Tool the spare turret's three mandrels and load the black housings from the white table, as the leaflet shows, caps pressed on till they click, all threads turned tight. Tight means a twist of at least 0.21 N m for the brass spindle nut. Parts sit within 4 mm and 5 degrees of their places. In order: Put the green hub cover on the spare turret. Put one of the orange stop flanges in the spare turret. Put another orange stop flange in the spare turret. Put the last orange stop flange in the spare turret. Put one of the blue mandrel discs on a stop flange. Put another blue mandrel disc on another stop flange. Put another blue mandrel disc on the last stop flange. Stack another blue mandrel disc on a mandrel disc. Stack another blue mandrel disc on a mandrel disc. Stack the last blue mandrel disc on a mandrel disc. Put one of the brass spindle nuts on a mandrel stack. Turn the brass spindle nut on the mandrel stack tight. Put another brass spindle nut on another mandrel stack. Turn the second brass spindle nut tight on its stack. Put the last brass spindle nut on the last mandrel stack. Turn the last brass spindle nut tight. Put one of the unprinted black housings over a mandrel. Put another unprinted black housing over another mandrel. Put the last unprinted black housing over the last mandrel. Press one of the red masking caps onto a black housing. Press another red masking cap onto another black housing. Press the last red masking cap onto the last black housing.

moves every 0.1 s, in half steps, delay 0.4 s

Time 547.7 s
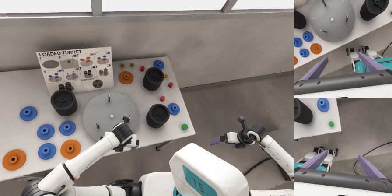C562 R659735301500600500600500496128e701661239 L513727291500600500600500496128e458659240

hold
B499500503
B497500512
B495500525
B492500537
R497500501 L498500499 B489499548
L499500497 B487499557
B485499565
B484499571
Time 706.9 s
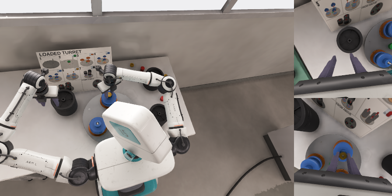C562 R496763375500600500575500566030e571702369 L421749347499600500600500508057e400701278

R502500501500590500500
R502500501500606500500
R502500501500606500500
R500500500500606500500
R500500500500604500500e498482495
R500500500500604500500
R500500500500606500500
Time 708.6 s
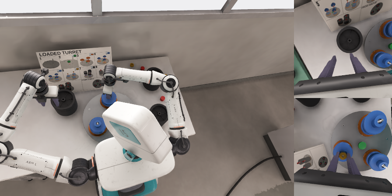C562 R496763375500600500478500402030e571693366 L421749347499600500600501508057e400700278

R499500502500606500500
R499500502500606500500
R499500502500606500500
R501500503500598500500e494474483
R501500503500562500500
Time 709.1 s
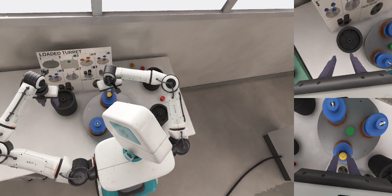C562 R496763375500600500406500465030e570687363 L421749347499600500600500509057e400701278

hold
hold
hold
R499500502501544498500
R501500503501580498518
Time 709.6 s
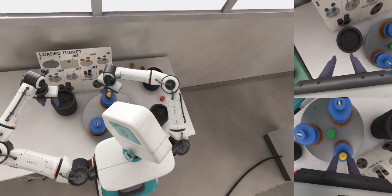C562 R496763375500600500412500547030e568682360 L421749347499600500600500509057e400701278

R500500500500560500500
R498500499502524501500
hold
hold
hold
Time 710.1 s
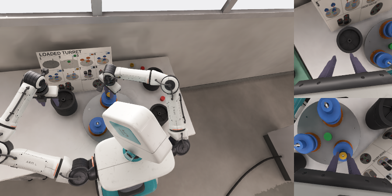C562 R496763376500600500430501571032e567680358 L421749347499600500600501508057e400701278

hold
hold
R505484504497490501500
R512470513497478501500
R526476527496452505500
R541492540493426506506
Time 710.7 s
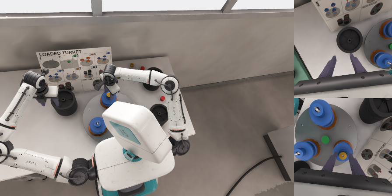C562 R496763376500600500437500578048e567679358 L421749347499600500600501508057e400701278

R548508550490414505500
R549518552489408502500
R549524552489406502500
R549526552489408500500
R548524554490410498500
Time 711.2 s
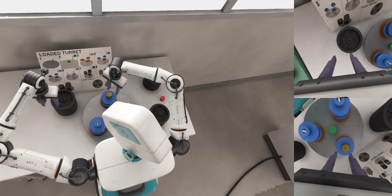C562 R503759383497600495410500545048e574682361 L421749347499600500600500508057e400701277

R545524553491410497500
R542524554491410495500
R539522555494412493500
R536522558495414492500
R533520561495414492500
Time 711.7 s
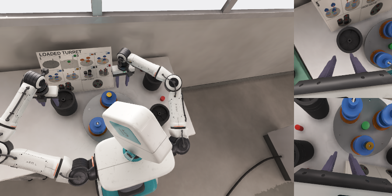C562 R516765397506599485408500461049e577696368 L421749348499600500600501508057e400701277

R530520562497416490500
R528520562499418491500
R524520562502420490500
R519520564503422491500
R514518565503422491500
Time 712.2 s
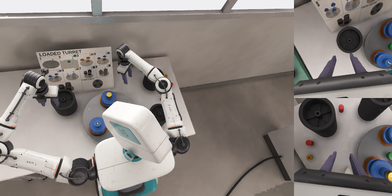C562 R526771413524597490465499406054e566705369 L421749348499600500600501509057e400701278

R514518565503424491500
R513518564505426493500
R509518563505428493500e534490506
R504518563507428494500e535492509
R501516562508430496500
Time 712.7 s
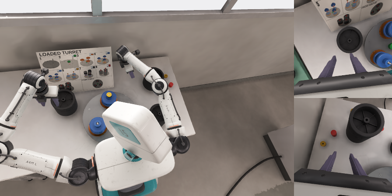C562 R532776430532594513538500408054e563709368 L421749347499600500600501508057e400701278

R499516559508432496500
R499518559508432496500
R498518557507434498500
R498516552508438501500
R498510540506452500500
